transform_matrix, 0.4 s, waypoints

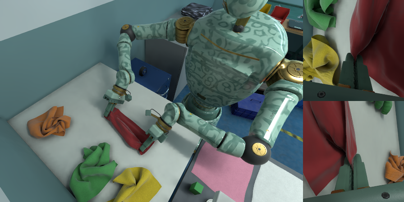R 643 -265 803, 77 14 -62, 63 4 78, 3. L 628 -9 805, 79 -7 -61, -62 -3 -79, 3. Base. Camera 761 140 1405, -45 -41 -79, -71 71 4
right matrix: -0.135 0.625 0.769 0.643 0.989 0.041 0.140 -0.265 0.056 0.780 -0.624 0.803; gripper: 0.003
left matrix: -0.033 -0.616 0.787 0.628 -0.997 -0.035 -0.068 -0.009 0.069 -0.787 -0.613 0.805; gripper: 0.003
base: 0.000 0.000 0.000

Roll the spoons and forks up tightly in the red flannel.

right matrix: -0.136 0.619 0.774 0.643 0.989 0.041 0.141 -0.265 0.056 0.785 -0.618 0.803; gripper: 0.001
left matrix: -0.032 -0.615 0.788 0.628 -0.997 -0.035 -0.068 -0.009 0.069 -0.788 -0.612 0.805; gripper: 0.002
